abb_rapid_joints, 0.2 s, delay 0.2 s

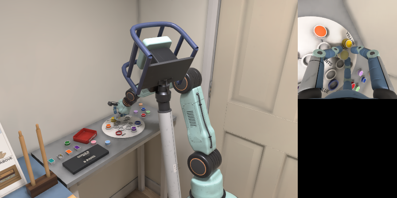R joints -18 3 106 -15 19 73, 579 167 66, 62 17 -77, 60 -73 32, 27, tips 0 -23 147, 16 9 145, -20 12 147. Torso joints 16. Base. Camera -656 670 787, 78 -46 -42, -51 -86 0
MoveAbsJ [-18.3,2.6,105.6,-15.5,19.0,73.3], vmax, fine, tool0;
g_MoveTo 26.9;
Set_thumb [0.0,-22.7,146.6];
Set_index [15.9,9.3,145.4];
Set_middle [-19.9,12.2,146.5];
Set_torso [16.3];
Set_base [0.0,0.0,0.0];

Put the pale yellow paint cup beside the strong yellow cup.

MoveAbsJ [-18.2,2.9,106.0,-15.1,18.3,72.9], vmax, fine, tool0;
g_MoveTo 11.9;
Set_thumb [0.0,-20.2,145.5];
Set_index [15.7,9.3,145.4];
Set_middle [-17.9,7.2,145.5];
